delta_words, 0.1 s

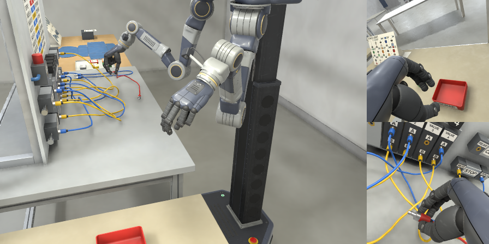R -347 497 1540, 0 98 -18, -100 1 2, 9, tips 14 33 125, 25 56 126, 6 58 125, -10 41 56, -22 41 51. L -25 390 746, -33 94 -2, 55 21 81, 27, tips 15 -26 124, 23 -68 125, 6 -68 126, -10 -41 66, -22 -39 60. Base. Camera 1492, 0 45 89, 100 -1 0

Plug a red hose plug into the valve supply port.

R left 15 up 23 near 26 tipnear 2 cw 9 tipright 1 close 9t505528489i496485494m499489494r500502499l500500500 L right 0
